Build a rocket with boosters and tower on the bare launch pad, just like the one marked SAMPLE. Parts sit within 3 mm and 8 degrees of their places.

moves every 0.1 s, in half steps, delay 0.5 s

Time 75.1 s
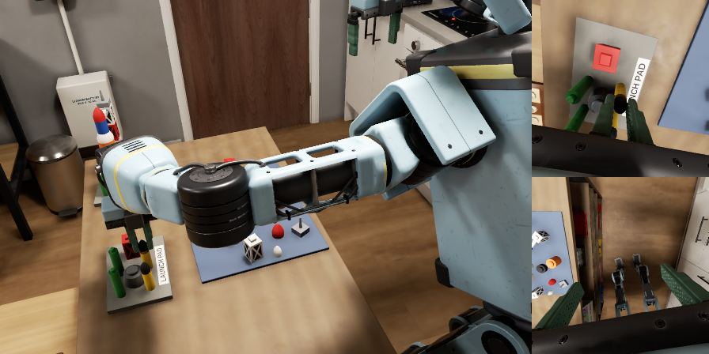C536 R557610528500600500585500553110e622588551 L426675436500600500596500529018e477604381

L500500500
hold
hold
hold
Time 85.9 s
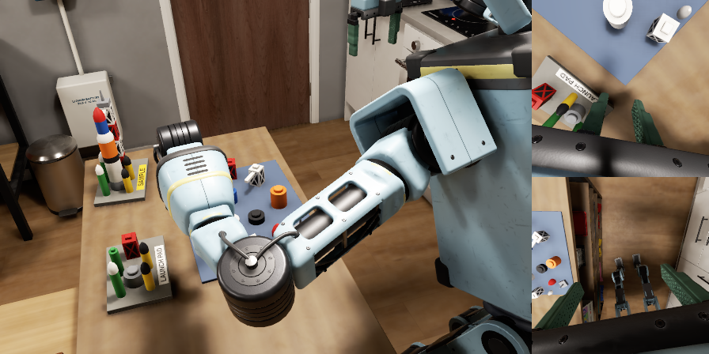C536 R557610528500600500585500553110e622587551 L461664431498600500573501432035e490624362

L580516525e480474514
L562514519e480470514
L543510512
L523506507500500497500
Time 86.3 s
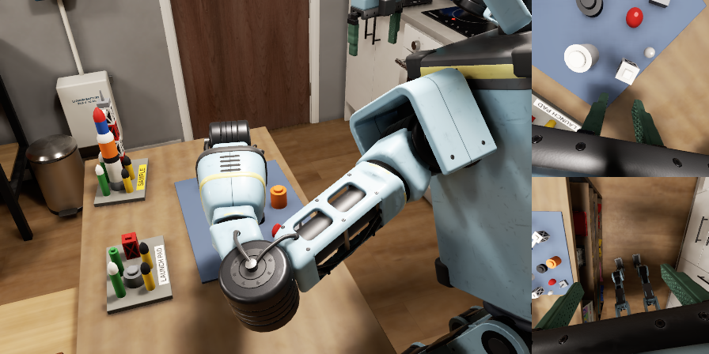C536 R557610528500600500585500553110e622587551 L481668438498600500573501432035e490625363

L507502502
hold
hold
L499522498
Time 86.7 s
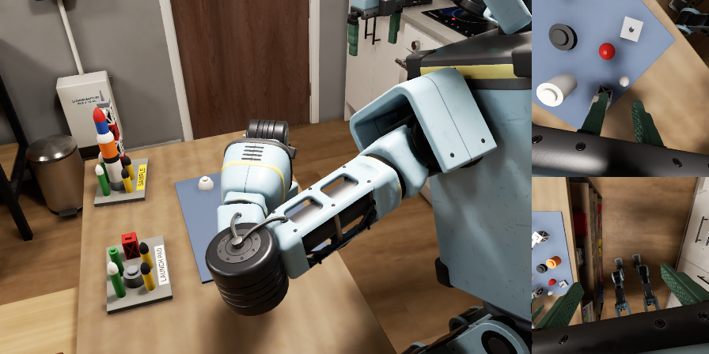C536 R557610528500600499585500553110e622588551 L495671442499600500573501432035e486619366

L496544498
L497556497
L499558498
L500552500
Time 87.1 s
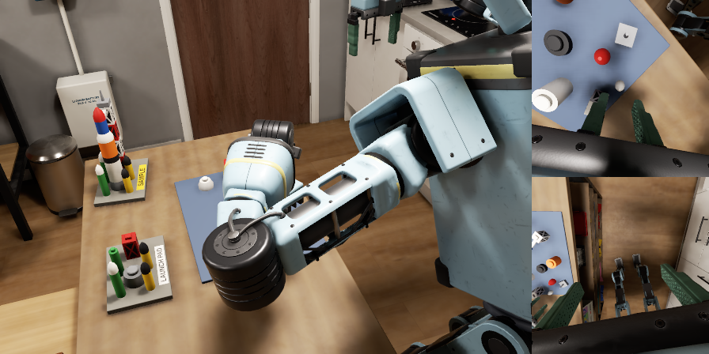C536 R557610528500600500585500553110e622588551 L496671442500600500573500432035e486619366

L500540500
L502526499
L499518498
L499510498
